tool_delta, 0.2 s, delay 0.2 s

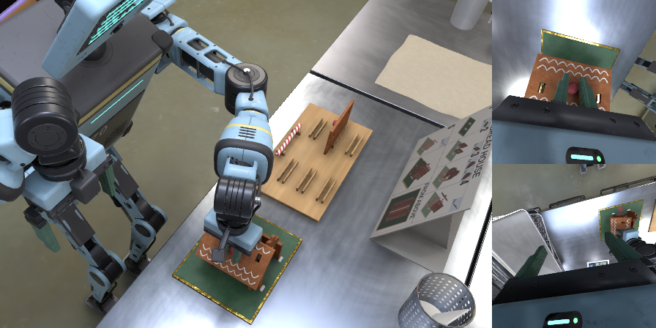R -210 618 402, 1 100 0, 52 0 86, 110. L 28 913 507, 0 100 -1, -85 1 52, 20. Base. Camera 1045, 5 77 64, 100 -7 0

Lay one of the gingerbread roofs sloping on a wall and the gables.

R500500500 L493500506500500500494 B500500500
